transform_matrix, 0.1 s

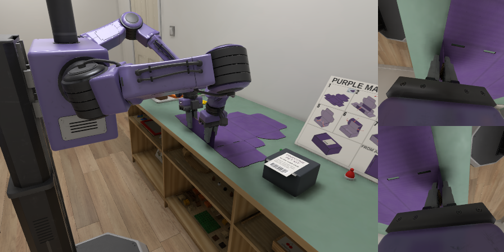R 496 -75 830, 0 17 -98, -100 2 0, 13. L 499 70 829, 0 -17 -99, 100 -1 0, 13. Base. Camera 9 -788 1274, 44 80 -42, 88 -48 1
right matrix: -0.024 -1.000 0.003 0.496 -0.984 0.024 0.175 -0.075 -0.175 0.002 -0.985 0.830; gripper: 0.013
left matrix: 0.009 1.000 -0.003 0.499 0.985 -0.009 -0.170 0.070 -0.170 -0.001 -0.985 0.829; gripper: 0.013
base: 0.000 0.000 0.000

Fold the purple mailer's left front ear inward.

right matrix: -0.018 -1.000 0.001 0.496 -0.985 0.018 0.174 -0.075 -0.174 0.003 -0.985 0.830; gripper: 0.009
left matrix: 0.015 1.000 -0.006 0.501 0.985 -0.016 -0.171 0.071 -0.171 -0.003 -0.985 0.831; gripper: 0.053
